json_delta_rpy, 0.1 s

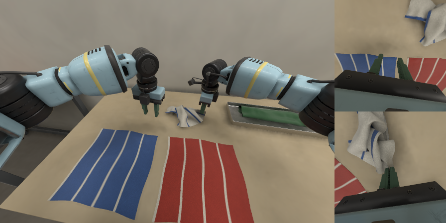R 624 -179 903, 1 1 -100, 92 -39 0, 2. L 554 69 957, 0 1 -100, -31 -95 -1, 40. Base. Head 0 43. Camera 207 0 1287, 73 0 -68, 0 -100 0

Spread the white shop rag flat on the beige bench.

{"right": {"position": {"x": -1.4, "y": -3.2, "z": 0.2}, "rotation": {"roll": 0.0, "pitch": 0.0, "yaw": -2.3}, "grip": 0.00}, "left": {"position": {"x": 1.0, "y": -4.1, "z": 0.0}, "rotation": {"roll": 0.0, "pitch": -0.5, "yaw": 1.0}}}
